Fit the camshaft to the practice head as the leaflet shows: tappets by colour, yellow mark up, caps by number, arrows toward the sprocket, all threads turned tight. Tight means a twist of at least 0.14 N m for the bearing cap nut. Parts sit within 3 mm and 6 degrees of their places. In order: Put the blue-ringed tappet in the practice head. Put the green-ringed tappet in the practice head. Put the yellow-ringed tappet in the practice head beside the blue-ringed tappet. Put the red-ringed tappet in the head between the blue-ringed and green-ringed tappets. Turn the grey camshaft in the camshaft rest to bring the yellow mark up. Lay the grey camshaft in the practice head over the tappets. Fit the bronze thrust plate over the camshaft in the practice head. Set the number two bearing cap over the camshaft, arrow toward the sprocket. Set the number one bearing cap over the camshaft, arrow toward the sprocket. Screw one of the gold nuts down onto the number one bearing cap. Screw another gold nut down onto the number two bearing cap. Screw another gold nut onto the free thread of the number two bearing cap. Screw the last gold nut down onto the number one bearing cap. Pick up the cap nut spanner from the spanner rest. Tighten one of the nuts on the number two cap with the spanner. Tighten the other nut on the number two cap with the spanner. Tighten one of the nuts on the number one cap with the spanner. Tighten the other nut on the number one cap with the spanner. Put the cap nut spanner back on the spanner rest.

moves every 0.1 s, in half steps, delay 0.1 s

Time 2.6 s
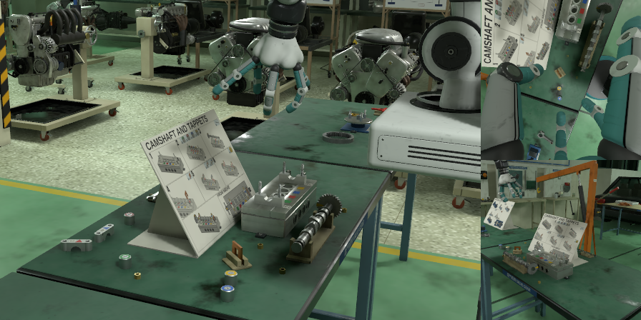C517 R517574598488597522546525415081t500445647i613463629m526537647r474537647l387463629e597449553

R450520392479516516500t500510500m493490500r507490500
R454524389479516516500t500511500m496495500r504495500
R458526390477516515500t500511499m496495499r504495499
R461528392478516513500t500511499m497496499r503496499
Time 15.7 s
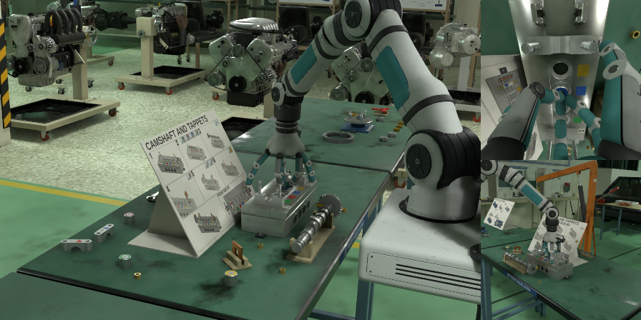C517 R533647682500600500524500403000t500497638i591471644m506508641r494507641l409470644e571527607

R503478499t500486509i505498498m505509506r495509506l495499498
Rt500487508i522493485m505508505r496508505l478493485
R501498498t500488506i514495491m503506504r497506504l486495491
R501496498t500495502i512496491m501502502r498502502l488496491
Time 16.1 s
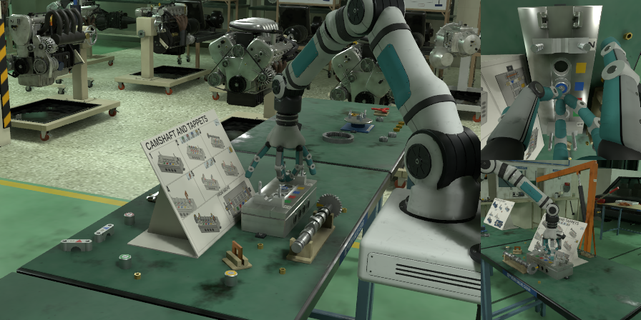C517 R533643682500600500524500403013t500487645i598468641m509512645r491512645l402468641e572525606

R501474498t500494501i507498493m502504501r497504501l493498493
R501442496t500492500m504506500r496506500
R501416492502502501500t500490500m506508500r494508500
R499406485502504501500i502499499m505507500r495507500l498499499
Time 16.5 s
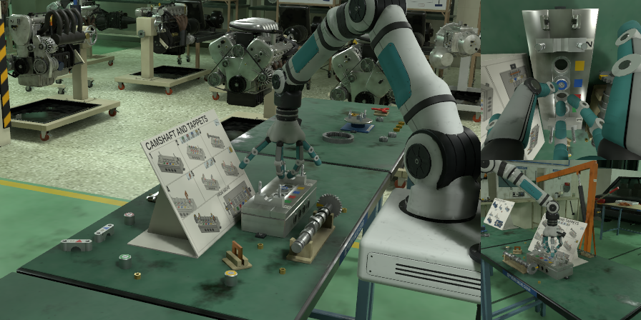C517 R533638682500600500524500403026t500478647i611464631m512517646r488517646l389464631e573523604

R498402476501508503500l500500501
R495400468503510503500l500500501
R491402450504514506500
R488408429505520508500
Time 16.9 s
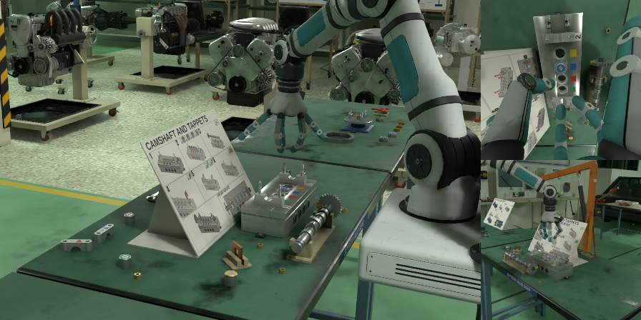C517 R532617678498600502519502402041t500471647i613463629m517523646r483523646l387463629e578515594

R485422409507528511500l499500499
R482440389508536514500
R477454378506540517500l498499498
R472458374506542519500
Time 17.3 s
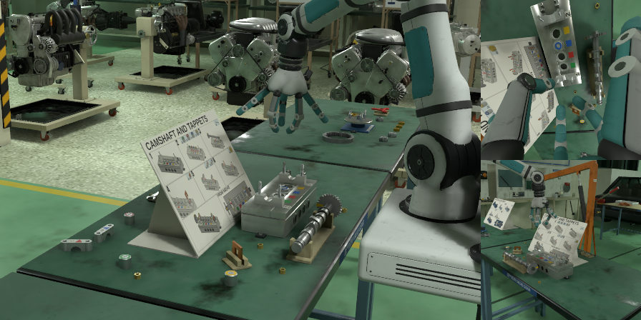C517 R528601659491599509498509400042t500471647i613463629m517524646r483523646l389464631e586505573

R465462376503544520500
R455464379499546521500
R444464385495550519500
R436464391489552519500
